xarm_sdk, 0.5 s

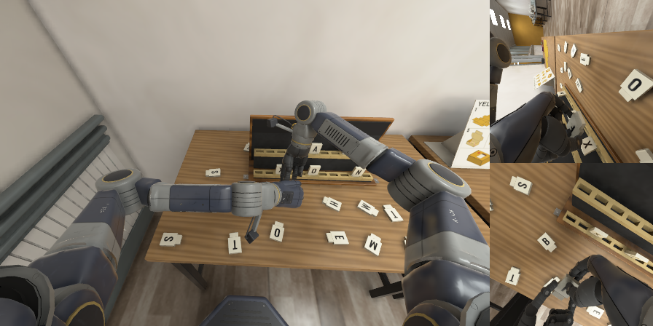R 472 -117 946, -81 16 -57, 58 -1 -82, 4, tips 18 50 120, 21 69 126, 4 69 125, -10 40 66, -21 39 60. L 446 -112 935, 74 -5 -67, 14 99 8, 24, tips 14 -20 124, 15 -73 126, 7 -45 64, -10 -43 57, -22 -42 52. Base. Camera 115 3 1417, 69 3 -72, 4 -100 0
right.set_servo_cartesian([471.8, -116.5, 945.8, -124.9, -4.8, 82.0])
right.set_gripper_position(36)
right.move_thumb(17.7, 49.9, 119.9)
right.move_index(21.1, 68.7, 125.8)
right.move_middle(3.8, 69.3, 125.4)
right.move_ring(-9.8, 40.1, 66.2)
right.move_little(-21.4, 39.3, 59.8)
left.set_servo_cartesian([445.9, -112.0, 935.2, 173.3, 47.7, 166.9])
left.set_gripper_position(209)
left.move_thumb(13.9, -20.2, 124.4)
left.move_index(14.6, -72.9, 125.5)
left.move_middle(6.6, -44.7, 63.7)
left.move_ring(-9.8, -43.2, 56.7)
left.move_little(-21.6, -41.7, 51.5)
base.move(0.0, 0.0, 0.0)

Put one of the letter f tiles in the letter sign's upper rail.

right.set_servo_cartesian([473.3, -117.1, 948.1, -125.0, -4.8, 82.0])
right.set_gripper_position(0)
right.move_thumb(19.0, 68.3, 109.4)
right.move_index(20.8, 54.7, 122.6)
right.move_middle(4.0, 63.1, 123.5)
right.move_little(-21.3, 39.5, 59.3)
left.set_servo_cartesian([445.2, -111.5, 937.8, 173.3, 47.6, 166.9])
left.set_gripper_position(255)
left.move_thumb(13.4, -16.3, 124.5)
left.move_index(14.3, -77.0, 125.6)
left.move_ring(-9.8, -43.3, 56.6)
left.move_little(-21.2, -41.7, 51.6)
base.move(0.1, 0.1, 0.0)
